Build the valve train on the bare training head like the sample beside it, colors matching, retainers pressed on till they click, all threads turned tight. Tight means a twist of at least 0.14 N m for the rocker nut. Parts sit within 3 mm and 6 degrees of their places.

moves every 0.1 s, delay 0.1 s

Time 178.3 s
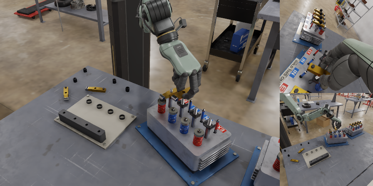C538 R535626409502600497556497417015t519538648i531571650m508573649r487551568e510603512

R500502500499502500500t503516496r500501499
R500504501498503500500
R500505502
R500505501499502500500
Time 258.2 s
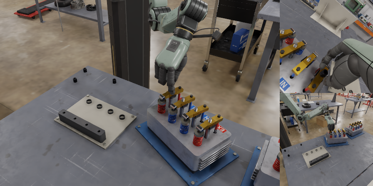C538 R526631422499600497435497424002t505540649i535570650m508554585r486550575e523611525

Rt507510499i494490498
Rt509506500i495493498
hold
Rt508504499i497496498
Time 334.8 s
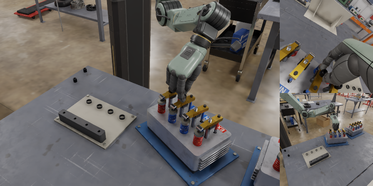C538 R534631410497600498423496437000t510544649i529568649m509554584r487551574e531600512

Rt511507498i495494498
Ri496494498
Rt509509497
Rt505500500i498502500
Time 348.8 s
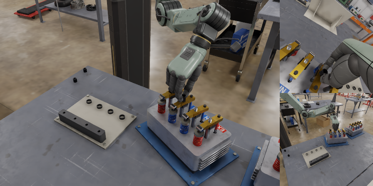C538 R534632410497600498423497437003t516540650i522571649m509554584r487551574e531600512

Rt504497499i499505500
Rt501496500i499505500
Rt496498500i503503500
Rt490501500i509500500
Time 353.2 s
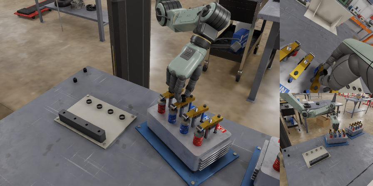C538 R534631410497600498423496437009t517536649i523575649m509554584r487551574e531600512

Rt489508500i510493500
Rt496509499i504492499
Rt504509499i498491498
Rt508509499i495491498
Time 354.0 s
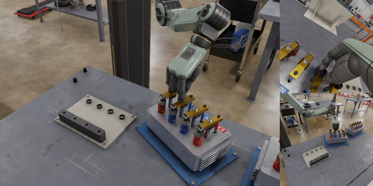C538 R534631410497600498423496437000t509545649i531567650m509554584r487551574e531600512

Rt509505498i495495497
Rt510506498i495495497
Rt511507497i495494497
Rt511508498i496494498
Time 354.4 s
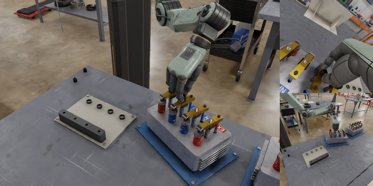C538 R534631410497600498423496437001t513542649i526570649m509554584r487551574e531600512

hold
Rt505500500i498502500
Rt503498500i499504500
Rt502496500i499505500
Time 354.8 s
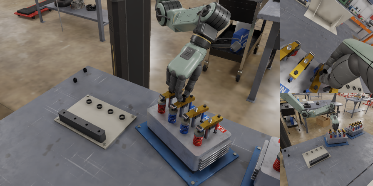C538 R534631410497600498423497437005t519539650i521572650m509554584r487551574e531600512

Rt498498500i502504500
Rt491501500i508500500
Rt486505500i512496500
Rt486508500i512493500
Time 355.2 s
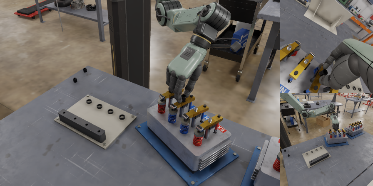C538 R534631410497600498423496437009t515537650i526576650m509554584r487551574e531600512

Rt493508499i506493499
Rt502509499i500492499
Rt508510499i496491498
Rt508508499i495491498
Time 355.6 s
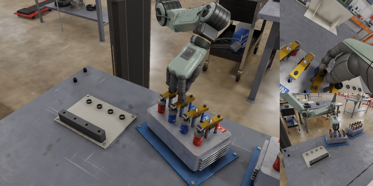C538 R534631410497600498423497437000t506546649i534567649m509554584r487551574e531600512

Rt508504500i496495499
Rt508504499i496495498
Rt509504499i496496498
Rt510505498i496496497
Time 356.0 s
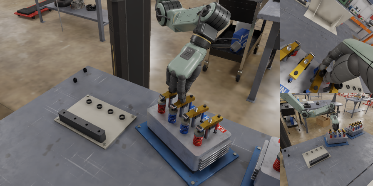C538 R534631410497600498423496437000t509545649i531567650m509554584r487551574e531600512

Rt510506498i495495497
Rt511507498i495495497
Rt511507498i495494498
Rt510509498
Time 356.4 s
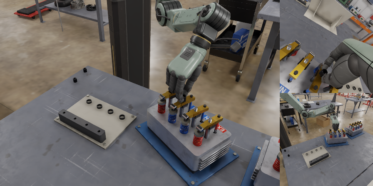C538 R534632410497600498423497437002t513541649i525570649m509554584r487551574e531600512

Rt509510497
Rt504499499i499503500
Rt503496500i499505500
Rt500496500i500505500
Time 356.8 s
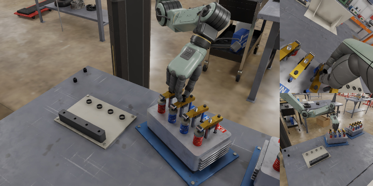C538 R534631410497600498423497437005t520539649i521572650m509554584r487551574e531600512

R500501500t494499500i506502500
Rt488503500i511498500
Rt485507500i513494500
Rt490508500i509493500
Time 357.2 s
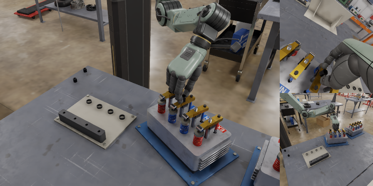C538 R534632410497600498423496437007t512538650i529574650m509554584r487551574e531600512

Rt498509499i502492499
Rt506510499i497491498
Rt508510499i494491498
Rt508505500i496495499
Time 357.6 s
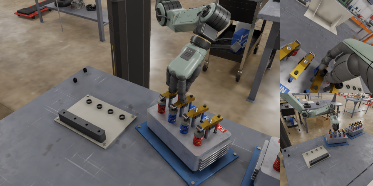C538 R534632410497600498423497437000t507547649i534566649m509554584r487551574e531600512

Rt508504499
Rt509504499i497495498
Rt509505498i496495497
Rt510505498i495495497
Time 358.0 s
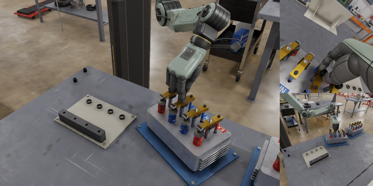C538 R534632410497600498423496437000t510544649i531567650m509554584r487551574e531600512

Rt510506498i494495497
Rt511507498i495494498
Rt510508498i496494498
Rt509510497
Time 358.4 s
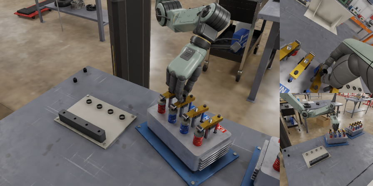C538 R534632410497600498423496437003t515540649i524571650m509554584r487551574e531600512

Rt504500500i498502500
Rt503497500i499505500
Rt502496499i499505499
Rt497498499i503503499
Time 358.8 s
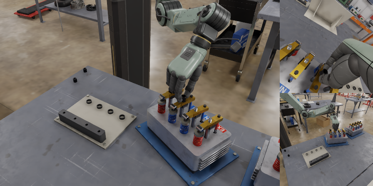C538 R535632410497600498423496437007t520538650i521574650m509554584r487551574e531600512

Rt490501500i509499500
Rt486506500i513495500
Rt487508500i512493500
Rt494508500i505493500
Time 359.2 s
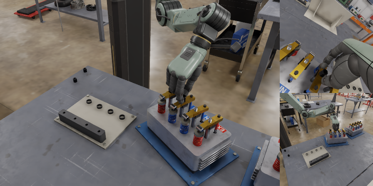C538 R534632410497600498423496437005t509539649i532573650m509554584r487551574e531600512

Rt502509500i498492499
Rt508510499i495491498
Rt509506499i495493498
Rt509505499i497495498
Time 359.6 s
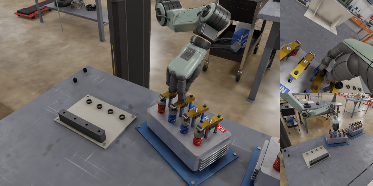C538 R535632410497600498423497437000t507547649i533566649m509554584r487551574e531600512

Ri496495498
Rt509505499i496495498
Rt509505498i495496497
Rt510506498i495495497
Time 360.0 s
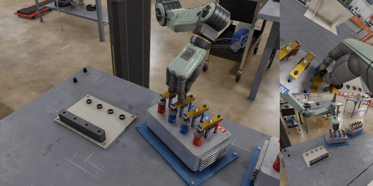C538 R534632410497600498423496437000t510544649i529568650m509554584r487551574e531600512

Rt511507497i495495497
Rt511508498i496494498
hold
Rt506500500i498501500
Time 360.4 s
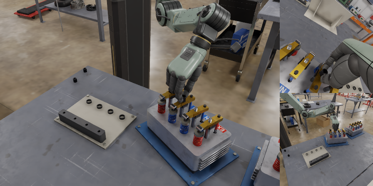C538 R534632410497600498423497437003t516540649i523571649m509554584r487551574e531600512

Rt504498500i499503500
Rt503496500i499505500
Rt499497499i501504500
Rt492500499i506501500
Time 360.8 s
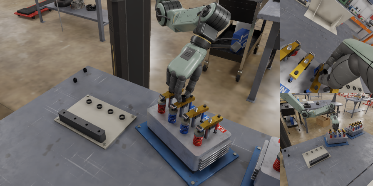C538 R535632410497600498423496437008t521537650i521575650m509554584r487551574e531600512

Rt486504500i511497500
Rt486507500i513493500
Rt491508500i508492500
Rt500509499i501492499
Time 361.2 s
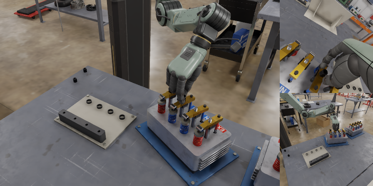C538 R534632410497600498423496437003t506541649i534572650m509554584r487551574e531600512

Rt506510499i496491498
Rt509509499i495491497
Rt508505500i496495498
Rt508504500
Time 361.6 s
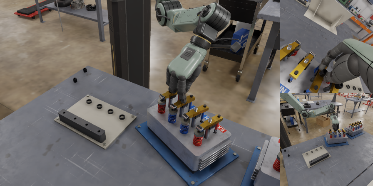C538 R534632410497600498423496437000t507547649i533566649m509554584r487551574e531600512

Rt509504499i496496498
Rt509504499i495495498
Rt510505498i495495497
Rt511506498i495494497
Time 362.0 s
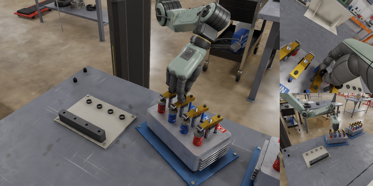C538 R534632410497600498423496437000t511543649i529569650m509554584r487551574e531600512

Rt511507497i495494497
hold
Rt509509497i498493498
Rt504499500i499502500
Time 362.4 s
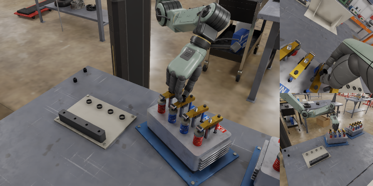C538 R534632410497600498423497437003t517540649i522571649m509554584r487551574e531600512

Rt503497500i499505500
Rt501496500i500505500
Rt495498500i504503500
Rt489502500i510499500
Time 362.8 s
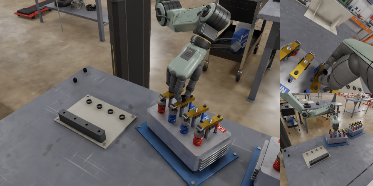C538 R535632410497600498423496437009t520537649i521575649m509554584r487551574e531600512

Rt485507500i513494500
Rt489509500i510492500
Rt496509499i504492499
Rt504509499i497492498
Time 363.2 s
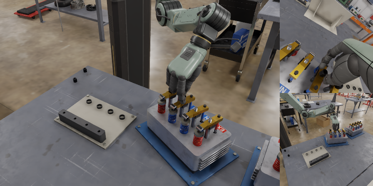C538 R534632410497600498423496437000t505543650i535570650m509554584r487551574e531600512

Rt508509499i495491498
Rt509505500i496494499
hold
Rt508504499i496496498
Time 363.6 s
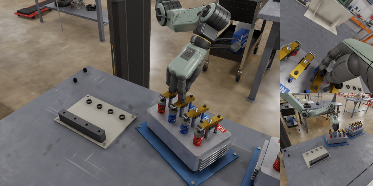C538 R534632410497600498423496437000t508546649i532566650m509554584r487551574e531600512

Rt509504499i495496498
Rt510505498i495496497
Rt511506498i495495497
Rt511507497i495494497
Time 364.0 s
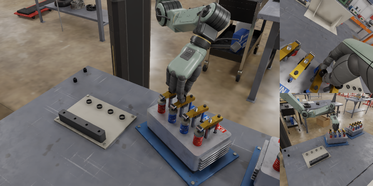C538 R534632410497600498423496437000t511543649i528569650m509554584r487551574e531600512

Rt511508498i496494498
Rt510509498
Rt506500500i498502500
Rt504497500i498504500
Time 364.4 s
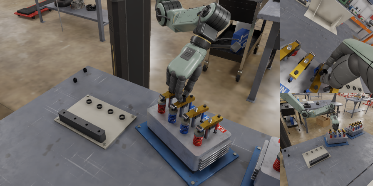C538 R535632410497600498423497437003t517540649i522571650m509554584r487551574e531600512

Rt503496500i498505500
Rt498497500i502503500
Rt492500500i508500500
Rt487505500i513496500
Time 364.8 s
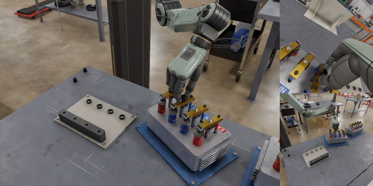C538 R534632410497600498423496437009t519536649i522576650m509554584r487551574e531600512

Rt487508500i512493500
Rt493509499i506493499
Rt501509499i500492499
Rt507510499i496491498
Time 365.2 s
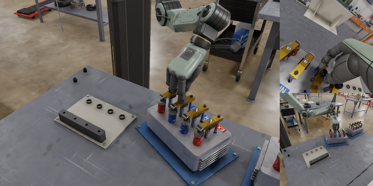C538 R534632410497600498423496437000t505544649i535569649m509554584r487551574e531600512

Rt508508499i495491498
Rt509505500i496494498
Ri496495498
Rt510504499i496495497
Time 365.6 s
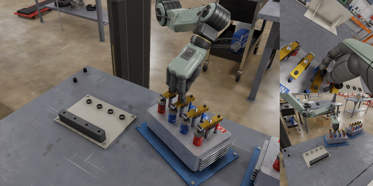C538 R534632410497600498423496437000t507546649i532567650m509554584r487551574e531600512

Rt511505498i495495497
Rt512505498i494495497
Rt512505498i494494497
Rt512505499i495494498
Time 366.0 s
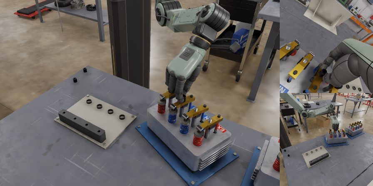C538 R534632410497600498423497437000t510545648i526569649m509554584r487551574e530600512

Rt512506498
hold
Rt509495501i499504500
R503499498t509492501i499507500
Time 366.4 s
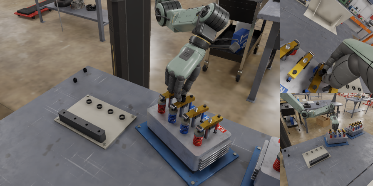C538 R534632410497600498423497437000t513544648i522570649m509554584r487551574e530600512

Rt507493501i500506500
Rt497499500i505503500
Rt488503500i511498500
Rt485507500i513494500
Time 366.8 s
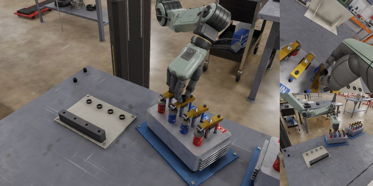C538 R535632409497600498423496437009t517537649i524576649m509554584r487551574e531600512

Rt490508500i509492500
Rt498509500i502492500
Rt506509499i497491498
Rt509509499i495491498
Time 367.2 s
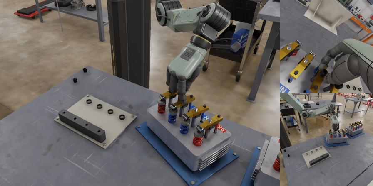C538 R535632410497600498423496437000t505545649i535567649m509554584r487551574e531600512

Rt509505500i496495499
hold
Ri496495498
Rt509505499i496495497
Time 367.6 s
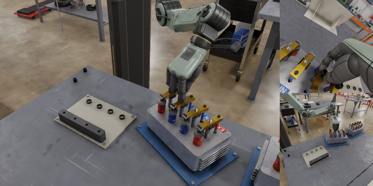C538 R535632410497600498423496437000t507546649i532566650m509554584r487551574e531600512

Rt510504499i496496497
Rt511504498i496496497
Rt512505499i496495498
Rt512505499i496494498
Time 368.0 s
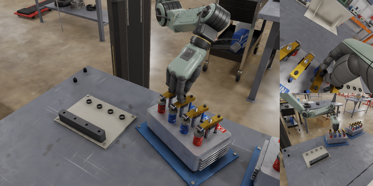C538 R534632410497600498423496437000t509545648i528569649m509554584r487551574e531600512

hold
Rt504496501i499503500
Rt503493501i501506500
Rt502493501i502506500
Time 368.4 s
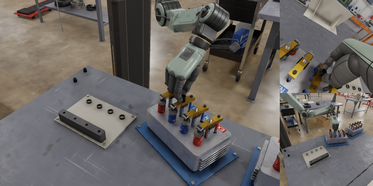C538 R534632410497600498423497437001t512543649i524571649m509554584r487551574e530600512

Rt499497500i504503500
Rt494502500i507498500
Rt491505500i508495500
Rt492507500i507494500
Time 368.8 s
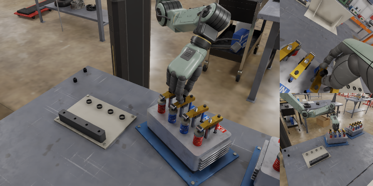C538 R535632410497600498423496437006t510538649i531574649m509554584r487551574e531600512

Rt498507500i503494500
Rt504509499i498492499
Rt508510499i495491498
Rt509506499
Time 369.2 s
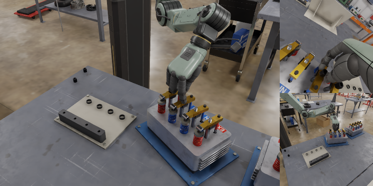C538 R535632410497600498423497437000t506547649i534566649m509554584r487551574e531600512

hold
Ri497495498
Rt508504500
Ri497496498
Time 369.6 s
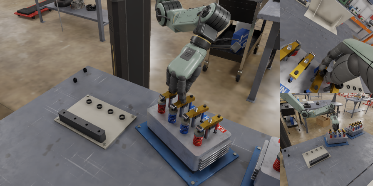C538 R535632410497600498423496437000t507546649i532566650m509554584r487551574e531600512

hold
Rt509505499i497496498
hold
hold
Rt508506499i498494498
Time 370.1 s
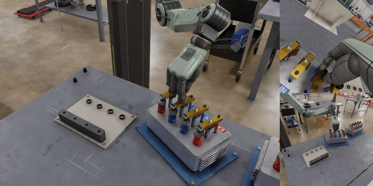C538 R535632409497600498423496436000t507546648i530567649m509554584r487551574e531600512

Rt506502500i500498499
Rt502497501i502503500
Rt501495501i503505500
Rt502494501i500506500
Rt505494500i496505500
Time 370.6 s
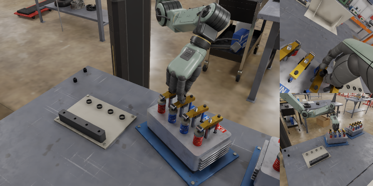C538 R534632410497600498423496437001t508542649i532571649m509554584r487551574e531600512

Rt509495500i492505500
Rt510496500i491503500
Rt499501500i501500500
Rt502499500i498500501m500499504r500498503
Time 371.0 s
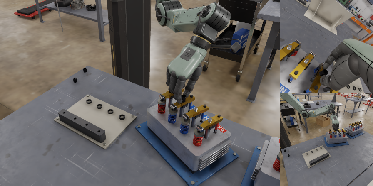C538 R534632410497600498423496437009t517537649i523576649m509554584r487551574e531600512

Rt503499500i497500501m499499505r500498505
Ri496500501m499499505r500498505
R500500500500497500500t503496500i497503500
R500500500500492500500
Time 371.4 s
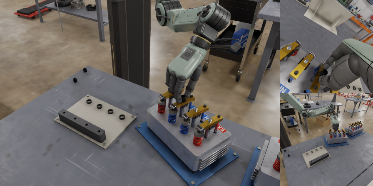C538 R535632410497600498423496436010t519536649i522576651m508553589r487549579e531600512

R500500500500489500500
R500499500500489500500
R500500501500492500500
hold
